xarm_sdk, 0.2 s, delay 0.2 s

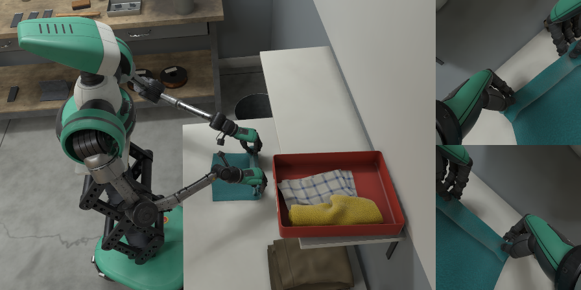R 555 -106 838, 27 7 -96, 95 15 28, 5, tips 16 33 125, 21 53 126, 3 52 127, -13 47 121, -27 49 110. L 561 66 839, 27 -9 -96, -94 20 -28, 3, tips 16 -35 126, 22 -53 126, 4 -54 127, -12 -48 122, -28 -49 110. Base. Camera 387 -1137 2241, 1 67 -74, 100 -8 -6
right.set_servo_cartesian([555.0, -106.3, 837.8, 163.8, -1.1, 99.5])
right.set_gripper_position(43)
right.move_thumb(15.8, 32.5, 125.4)
right.move_index(20.7, 52.6, 126.2)
right.move_middle(2.7, 52.0, 127.0)
right.move_ring(-12.9, 47.0, 121.4)
right.move_little(-27.1, 49.1, 109.6)
left.set_servo_cartesian([561.5, 66.5, 839.2, -163.6, -2.0, -102.4])
left.set_gripper_position(25)
left.move_thumb(16.4, -35.5, 125.7)
left.move_index(21.8, -52.9, 126.4)
left.move_middle(4.1, -53.7, 126.7)
left.move_ring(-12.4, -47.7, 121.7)
left.move_little(-27.9, -49.1, 109.6)
base.move(0.0, 0.0, 0.0)

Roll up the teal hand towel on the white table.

right.set_servo_cartesian([532.7, -106.0, 837.7, 157.1, 1.2, 99.5])
right.set_gripper_position(0)
right.move_thumb(16.2, 52.3, 119.3)
right.move_index(19.8, 41.1, 122.5)
right.move_middle(4.0, 44.8, 123.6)
right.move_ring(-12.7, 46.5, 121.2)
right.move_little(-27.0, 49.1, 109.6)
left.set_servo_cartesian([540.0, 67.8, 838.8, -157.1, 0.0, -102.0])
left.set_gripper_position(0)
left.move_thumb(17.0, -55.7, 118.7)
left.move_index(20.3, -41.8, 122.4)
left.move_middle(4.6, -47.8, 123.7)
left.move_ring(-12.2, -47.0, 121.3)
left.move_little(-27.8, -49.0, 109.6)
base.move(-0.1, 0.0, 0.0)
